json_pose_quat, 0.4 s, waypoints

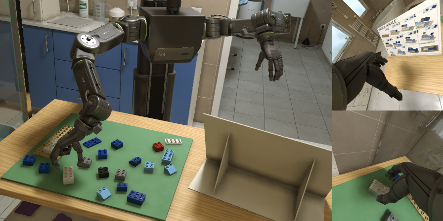R 608 -541 60, 25 -3 -97, -9 -100 0, 53, tips 13 6 104, 20 72 105, 5 72 105, -9 33 55, -18 32 50. L 542 191 303, 0 0 -100, -100 0 0, 81, tips 13 10 103, 18 -89 104, 3 -90 105, -11 -90 102, -24 -88 86. Base. Camera 1501 -614 742, -81 35 -47, 35 93 9
{"right": {"position": [0.608, -0.541, 0.060], "rotation": [0.007, 0.991, -0.046, 0.128], "gripper": 0.053, "thumb": [0.013, 0.006, 0.104], "index": [0.020, 0.072, 0.105], "middle": [0.005, 0.072, 0.105], "ring": [-0.009, 0.033, 0.055], "little": [-0.018, 0.032, 0.050]}, "left": {"position": [0.542, 0.191, 0.303], "rotation": [0.001, 0.707, -0.707, -0.001], "gripper": 0.081, "thumb": [0.013, 0.010, 0.103], "index": [0.018, -0.089, 0.104], "middle": [0.003, -0.090, 0.105], "ring": [-0.011, -0.090, 0.102], "little": [-0.024, -0.088, 0.086]}, "base": [0.000, 0.000, 0.000]}

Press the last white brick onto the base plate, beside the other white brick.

{"right": {"position": [0.608, -0.543, 0.035], "gripper": 0.041, "thumb": [0.013, 0.013, 0.104], "index": [0.020, 0.065, 0.105], "middle": [0.005, 0.065, 0.105], "little": [-0.018, 0.032, 0.049]}, "left": {"position": [0.541, 0.191, 0.303], "rotation": [0.001, 0.707, -0.707, 0.000]}}
